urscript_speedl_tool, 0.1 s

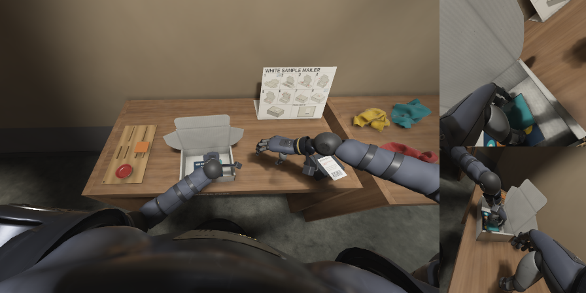R 203 549 296, -12 99 6, -86 -14 49, 72, tips 15 3 124, 21 90 126, 4 90 126, -12 92 121, -27 93 108. L -22 696 327, 0 100 0, 10 0 -100, 45, tips 15 -5 125, 14 -84 125, 6 -45 63, -10 -43 56, -22 -42 51. Base. Head 8 57. Camera 720, 0 84 54, 100 0 0

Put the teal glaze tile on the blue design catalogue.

speedl(in_tool([0.000, 0.000, 0.000, 0.00, 0.00, 0.00]), a=5) # right
rq_move(65) # right
set_thumb([0.000, 0.000, 0.000]) # right
set_index([0.000, 0.000, 0.000]) # right
set_middle([0.000, 0.000, 0.000]) # right
set_ring([0.000, 0.000, 0.000]) # right
set_little([0.000, 0.000, 0.000]) # right
speedl(in_tool([0.000, 0.000, 0.000, 0.00, 0.00, 0.00]), a=5) # left
rq_move(141) # left
set_thumb([0.000, 0.066, 0.000]) # left
set_index([-0.005, -0.065, 0.000]) # left
set_middle([0.000, 0.000, 0.000]) # left
set_ring([0.000, 0.000, 0.000]) # left
set_little([0.000, 0.000, 0.000]) # left
set_base([0.000, 0.000, 0.00])
set_head([0.00, 0.00])
